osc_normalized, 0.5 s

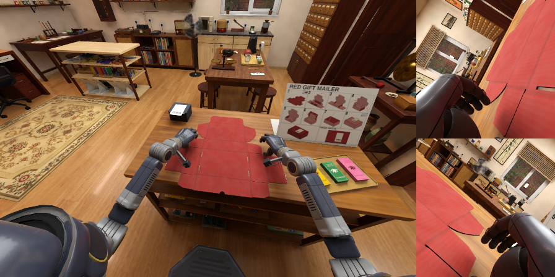R 621 -207 851, 48 13 -87, 84 23 50, 50, tips 16 15 124, 21 80 125, 4 80 125, -12 80 122, -27 82 109. L 610 177 849, 56 7 -82, -71 55 -44, 50, tips 16 -15 124, 21 -80 125, 4 -80 125, -12 -80 122, -27 -82 109. Base. Camera 112 11 1392, 70 10 -71, 14 -99 0

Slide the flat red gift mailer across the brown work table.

[-0.004, -0.004, -0.005, 0.000, 0.000, 0.000, -0.15, 0.000, 0.000, 0.000, 0.000, 0.000, 0.000, 0.000, 0.000, 0.000, 0.000, 0.000, 0.000, 0.000, 0.000, 0.000, -0.008, 0.000, 0.000, 0.000, 0.000, 0.000, -0.16, 0.000, 0.007, 0.005, 0.000, 0.000, 0.000, 0.000, 0.000, 0.000, 0.000, 0.000, 0.000, 0.000, 0.000, 0.000, 0.000, 0.000, 0.000]
